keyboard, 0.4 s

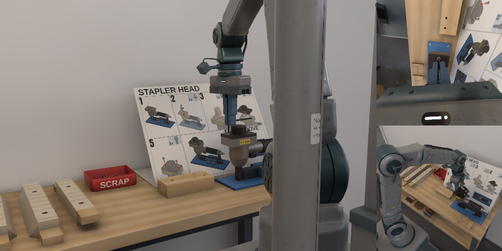R 109 176 1042, 1 100 -1, -64 1 77, 3. Camera 355, 0 18 98, 100 3 0

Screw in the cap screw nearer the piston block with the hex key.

> d3 s7 i1 e50 x3
